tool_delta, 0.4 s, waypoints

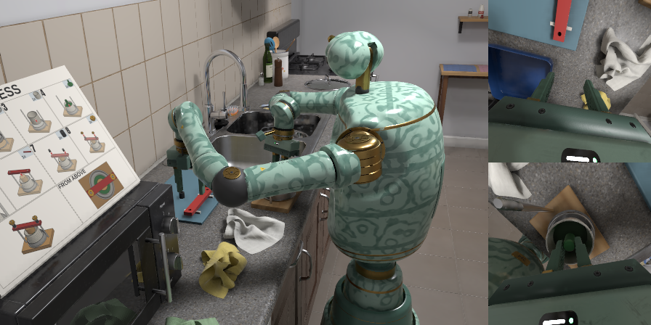R 88 636 1391, -12 99 -12, -69 1 73, 21. L -172 585 1202, -1 100 0, 95 1 -30, 57. Base. Camera 726, -1 39 92, 100 4 0

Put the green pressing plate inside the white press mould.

R499500508500500500480 L500500500500500500500 B501500500
